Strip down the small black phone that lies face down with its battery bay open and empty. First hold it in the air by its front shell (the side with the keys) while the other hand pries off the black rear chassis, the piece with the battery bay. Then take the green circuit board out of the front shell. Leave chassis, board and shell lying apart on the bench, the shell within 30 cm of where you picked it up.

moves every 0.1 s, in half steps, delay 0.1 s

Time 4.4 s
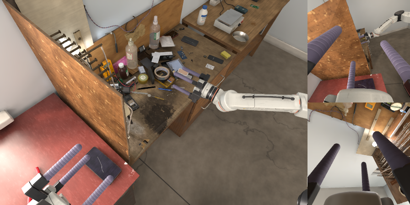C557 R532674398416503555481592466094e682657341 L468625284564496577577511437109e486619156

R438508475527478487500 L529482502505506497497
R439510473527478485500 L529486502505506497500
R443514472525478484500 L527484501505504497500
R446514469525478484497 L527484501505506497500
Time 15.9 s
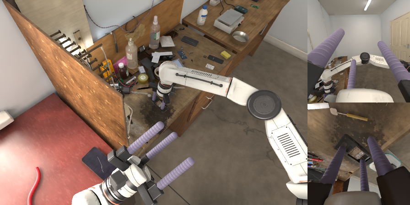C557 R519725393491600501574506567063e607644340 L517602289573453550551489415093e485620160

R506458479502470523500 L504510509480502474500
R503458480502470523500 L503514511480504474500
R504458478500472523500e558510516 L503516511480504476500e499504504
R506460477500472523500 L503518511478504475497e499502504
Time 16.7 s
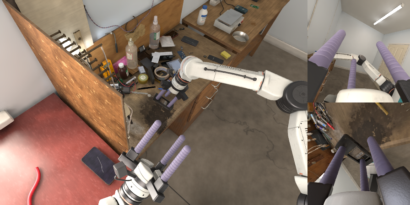C557 R521707384458591493532522592063e637641346 L519610295556446563533445423089e484622159

R506464477500472523500 L504528516480506476500
R506464477500470523500 L504532516480506476500
R507466475502470523500 L502534517478506475496
R507466475502472523500 L503534518478506475500
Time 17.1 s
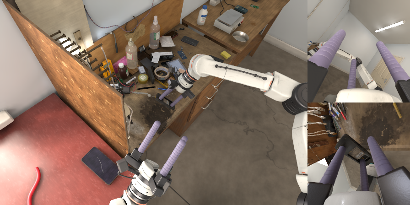C557 R522700379446582483507524597063e646646348 L519617299549447569517428433089e483624160

R507466473502472523500 L505536518478504475495e496504515
R507468473502470523500 L505538518480504474500e495504517
R507470475502470523500 L505538518480506474500
R507470475500472523500 L503540518480506474500
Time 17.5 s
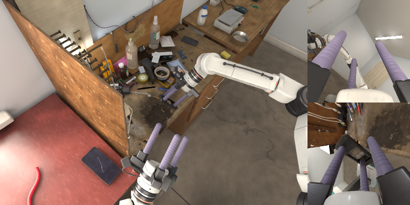C557 R524693374437572472481521596063e653651349 L520625304541450576499416445084e482625163

R509470475500472523500 L505542518480506476500
R509472474502470523500 L507544519478506475500
R509472474502470523500 L507546519478506473497e496508524
R509474474502472523500 L510548517480506474500
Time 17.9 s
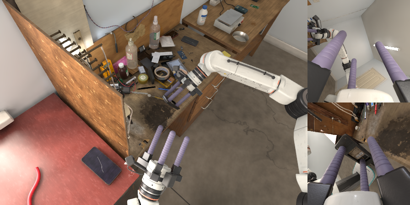C557 R526687369433561458457514589063e655655349 L521635309536455582480411460084e480628166

R509474474502472523500 L509548519480506474500
R511474474502470523500 L511548520480506474497
R512476472502470523500 L512550518482506474500
R510478472502470523500 L514550518482506474500e493516531
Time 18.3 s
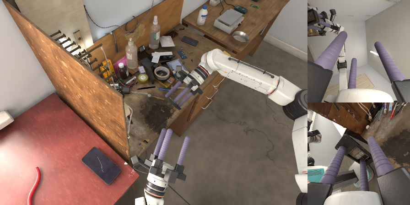C557 R528682364433550444437503578063e655659350 L523646314531461587460412475080e479631172

R511478474500472523500 L516550519483506472500e495516534
R513478475502472523500 L517552519481506472500e494520536
R514480473502470523500 L517554519481506472500e493524533
R512482472502470523500 L522552518483508472500e494526536
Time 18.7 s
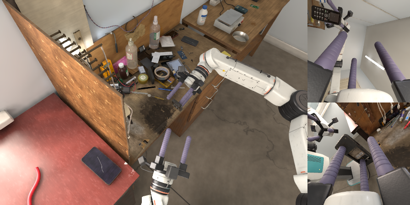C557 R530677359439539431423489562063e653661350 L526658319528468590441420490080e477635178

R511482474502470523500 L522554518483506472500e496528538
R513484475502470521500 L524554519483506472500e496530538
R514484473502472521500 L528554520485506473500e495534540
R516486473502472523500 L530552521486506475500e497534541
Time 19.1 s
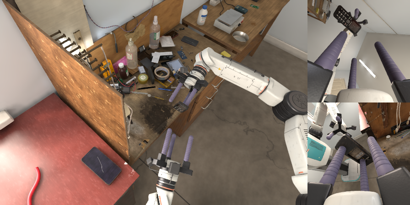C557 R533674354450531419414474543063e647663351 L531670324526474593425434503080e476641186

R515486475502470523500 L529544523487506478500e501530542
R515488475502470523500 L524520532492504485500
R513490475500472521500 L516496540
R512492478501476519500 L513488537
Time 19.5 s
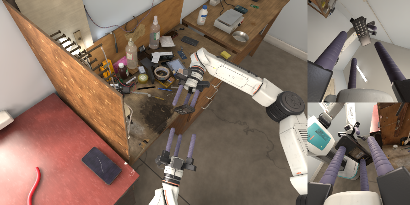C557 R536671349464524410413457523063e641665351 L537679330526478594415448512080e476647195

R509494484501482513500 L509490527
R505496489500490506500 L503494511
R502496492 L500496500
hold
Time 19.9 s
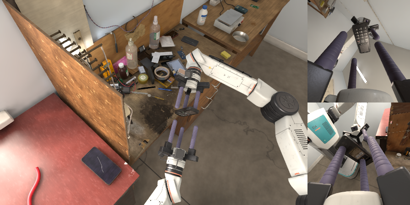C557 R538671346474521406415448512063e636666351 L539678337526478594415448512080e478647201

hold
hold
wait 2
L499498496
hold
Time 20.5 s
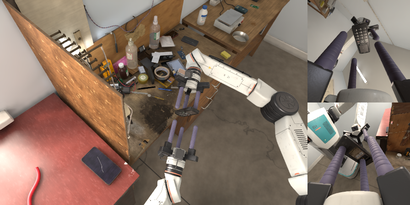C557 R538670346474521406415448511063e636666351 L539677337526479594416448512080e478647200

hold
hold
L506492516
L511488536501498498500e517496538
L513488543
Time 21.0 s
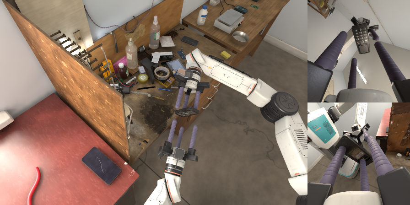C557 R538670346474521406415448511063e636666351 L539677338526478594416448512080e479647202

L513488537
L507490527
L505492520
L503494511
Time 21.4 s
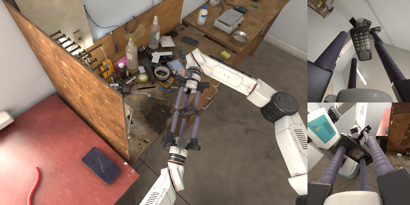C557 R538670346474521406415448511063e636666351 L542675347526478594415449511080e482646209

hold
hold
L499498496500500500470
hold
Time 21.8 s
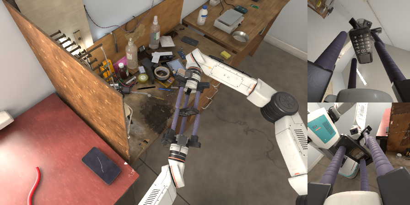C557 R538670346474521406415448511063e636666351 L542675349525478594415449511080e483646210

hold
hold
L501496496
hold
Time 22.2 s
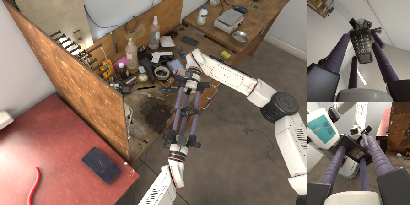C557 R538670346474521406415448512063e636666351 L542675349526478594415449511065e483646210

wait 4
R502498501502502501500
R503496505504502499500
R504496507506502500500
R503498511506504500500
